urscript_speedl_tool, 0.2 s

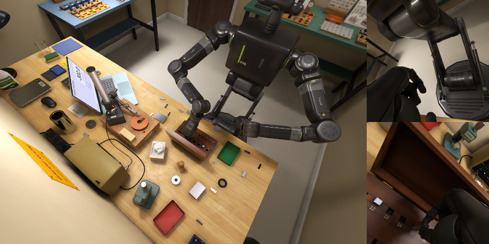R 78 881 469, 5 98 20, -60 19 -78, 0, tips 16 38 124, 16 58 125, 7 45 62, -10 43 56, -22 41 51. L 377 869 517, 1 100 6, -11 6 -99, 22, tips 16 -21 107, 17 -73 107, 6 -43 74, -10 -40 66, -22 -39 59. Base. Camera 1712, 4 84 54, 100 -4 0

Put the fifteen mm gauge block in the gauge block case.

speedl(in_tool([-0.004, 0.000, 0.009, -0.07, 0.04, -0.11]), a=5) # right
rq_move(255) # right
set_thumb([0.000, 0.000, 0.000]) # right
set_index([0.000, 0.000, 0.000]) # right
set_middle([0.000, 0.000, 0.000]) # right
set_ring([0.000, 0.000, 0.000]) # right
set_little([0.000, 0.000, 0.000]) # right
speedl(in_tool([0.001, 0.001, 0.001, 0.00, 0.00, 0.00]), a=5) # left
rq_move(198) # left
set_thumb([0.000, 0.000, 0.000]) # left
set_index([0.000, 0.000, 0.000]) # left
set_middle([0.000, 0.000, 0.000]) # left
set_ring([0.000, 0.000, 0.000]) # left
set_little([0.000, 0.000, 0.000]) # left
set_base([0.000, 0.000, 0.00])
